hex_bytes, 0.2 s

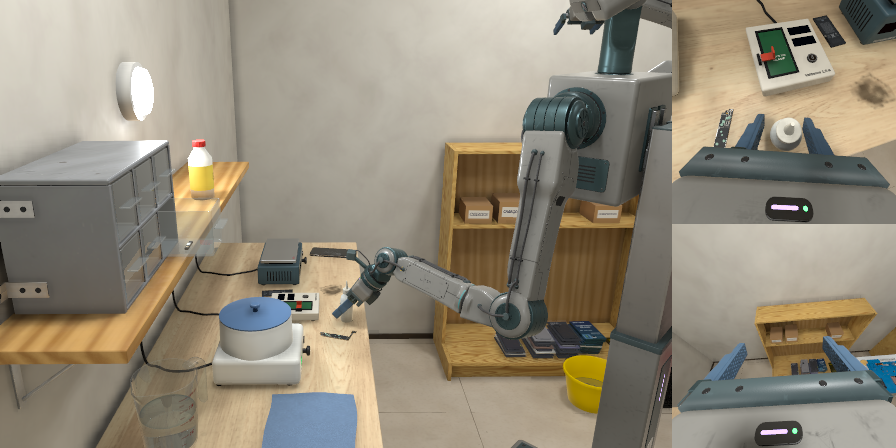R 793 -24 1964, 0 50 87, 100 -1 0, 110. L 15 705 1381, -62 75 22, 34 0 94, 55. Camera 1590, 0 32 95, 100 0 0

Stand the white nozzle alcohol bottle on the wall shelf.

800800800800800800000800800800800800800B83
